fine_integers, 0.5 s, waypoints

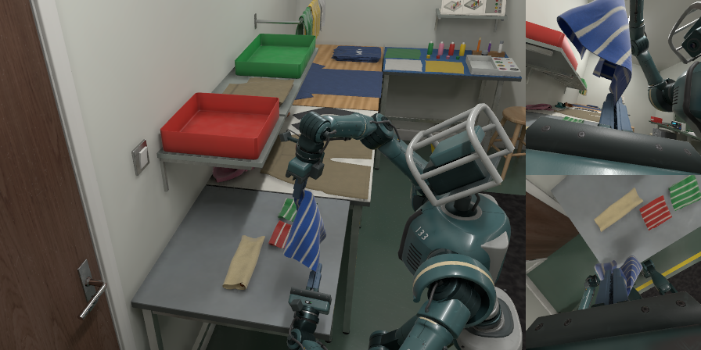R 449 52 394, 20 -7 -98, -34 -94 0, 3. L 388 73 162, -6 -84 54, -100 8 0, 2. Base. Camera 261 1128 1095, 22 -83 -51, -97 -24 -3
44940,5221,39448,30429,-5349,3270,264,38779,7264,16184,7446,-7996,13543,194,0,0,0

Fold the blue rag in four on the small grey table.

44896,3698,38981,30491,-5094,3287,147,39087,7991,17385,8765,-9288,13073,0,14,-19,-1
